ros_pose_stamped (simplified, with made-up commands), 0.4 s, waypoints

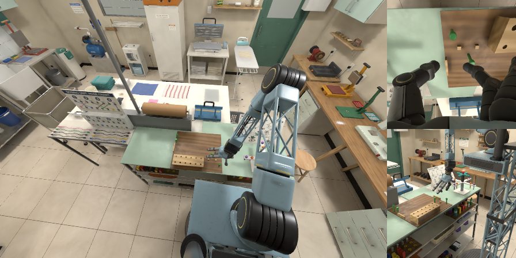R 511 50 1054, 19 6 -98, 1 100 6, 52, tips 0 -39 176, 30 124 157, 0 37 178, -30 125 157. Base. Camera 13 216 2087, 58 10 -81, 16 -99 0
pose: {position: {x: 0.5110, y: 0.0505, z: 1.0542}, orientation: {x: 0.007, y: 0.995, z: 0.029, w: 0.095}}
gripper: {position: 0.0522}
thumb: {thumb_x: 0.0000, thumb_y: -0.0389, thumb_z: 0.1761}
index: {index_x: 0.0303, index_y: 0.1243, index_z: 0.1572}
middle: {middle_x: 0.0000, middle_y: 0.0366, middle_z: 0.1779}
ring: {ring_x: -0.0303, ring_y: 0.1245, ring_z: 0.1567}
base: {forward: 0.0000, left: 0.0000, turn_left: 0.000}

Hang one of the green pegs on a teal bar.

pose: {position: {x: 0.5644, y: 0.2108, z: 1.0379}, orientation: {x: 0.087, y: 0.994, z: 0.021, w: 0.059}}
gripper: {position: 0.0524}
thumb: {thumb_x: 0.0000, thumb_y: -0.0391, thumb_z: 0.1760}
index: {index_x: 0.0303, index_y: 0.1243, index_z: 0.1571}
middle: {middle_x: 0.0000, middle_y: 0.0367, middle_z: 0.1779}
ring: {ring_x: -0.0303, ring_y: 0.1243, ring_z: 0.1568}
base: {forward: 0.0000, left: -0.0001, turn_left: 0.000}
